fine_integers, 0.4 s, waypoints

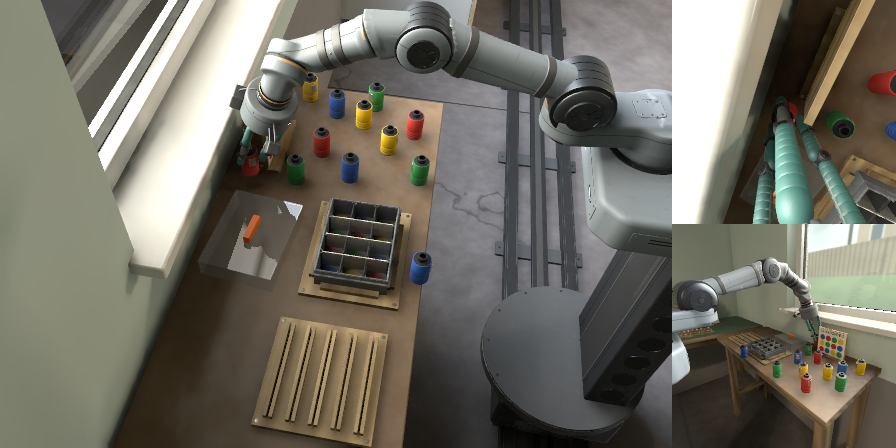R 817 18 85, 35 -15 -93, -45 -89 -2, 38. Base. Camera 473 953 1046, 11 -63 -77, -98 -18 1
81680,1784,8488,29340,-7000,5819,3841,0,0,0

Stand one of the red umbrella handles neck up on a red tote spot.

76412,3760,14398,29340,-6996,5869,2839,1,15,0
